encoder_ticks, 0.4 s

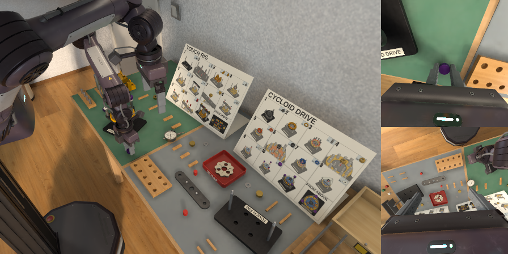R joints -31 146 46 95 -83 45 135, 485 -243 399, 0 0 -100, 0 100 0, 110. L joints 88 -2 -119 84 -61 1 16, 411 -51 19, -1 0 -100, 33 -94 0, 24. Torso joints 781. Base. Camera 297 -854 869, 33 65 -68, 89 -45 0
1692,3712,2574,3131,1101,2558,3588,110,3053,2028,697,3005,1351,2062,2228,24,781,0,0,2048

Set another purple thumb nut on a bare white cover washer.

1692,3712,2575,3132,1101,2558,3589,110,3088,2044,727,3042,1321,2078,2243,0,781,0,0,2048
